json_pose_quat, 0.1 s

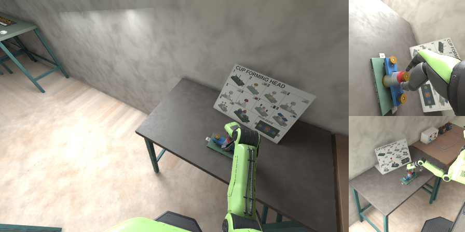R 562 -162 109, 12 -28 -95, 91 41 0, 23, tips 14 20 124, 15 74 125, 6 43 74, -10 40 66. Base. Camera 123 19 767, 60 15 -78, 25 -97 0
{"arm": {"position": [0.562, -0.162, 0.109], "rotation": [0.130, 0.539, 0.828, -0.085], "gripper": 0.023, "thumb": [0.014, 0.020, 0.124], "index": [0.015, 0.074, 0.125], "middle": [0.006, 0.043, 0.074], "ring": [-0.010, 0.040, 0.066]}, "base": [0.000, 0.000, 0.000]}

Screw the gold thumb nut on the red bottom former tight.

{"arm": {"position": [0.563, -0.162, 0.109], "rotation": [0.130, 0.540, 0.827, -0.085], "gripper": 0.017, "thumb": [0.015, 0.025, 0.124], "index": [0.015, 0.069, 0.125]}}
